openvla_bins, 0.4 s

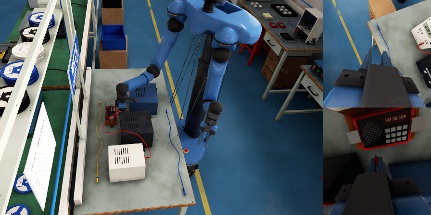R -275 40 1798, -9 72 69, -15 -69 70, 10. L 232 208 1466, -32 94 13, -91 -34 25, 30. Base. Camera 1352, 9 -72 -69

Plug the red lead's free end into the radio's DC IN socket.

125 124 140 128 128 128 0 128 128 128 128 128 128 80 128 128 128
